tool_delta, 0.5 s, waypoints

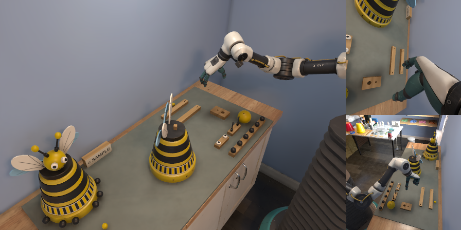R 199 670 1094, 17 92 35, -94 25 -22, 89, tips 15 -6 124, 24 99 126, 6 98 126, -10 40 66, -21 39 59. Base. Camera 928, -1 63 77, 100 1 0

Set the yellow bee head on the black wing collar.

R523481532501483434499t500500500i500500500m500500500r500500500l499500500 B500500500
